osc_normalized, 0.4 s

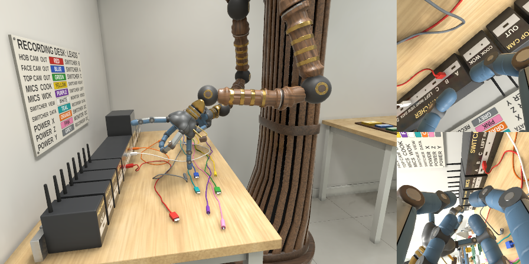R 438 -2 175, 85 50 -16, -46 56 -69, 31, tips 0 -26 179, 25 0 179, 0 25 179, -25 0 179. L 558 273 142, 70 6 -71, -10 100 -1, 32, tips 0 26 163, 145 0 159, 0 -26 163, -146 0 157. Base. Camera 535 1170 436, -14 -96 -25, -99 15 -3

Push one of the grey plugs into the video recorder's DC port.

[0.000, 0.000, 0.000, 0.000, 0.000, 0.000, 0.68, 0.000, 0.000, 0.000, 0.000, 0.000, 0.000, 0.000, 0.000, 0.000, 0.000, 0.000, 0.000, -0.062, 0.104, 0.011, -0.217, 0.100, 0.246, 0.67, 0.000, 0.000, 0.000, 0.000, 0.000, 0.000, 0.000, 0.000, 0.000, 0.000, 0.000, 0.000, 0.000, 0.000, 0.000]
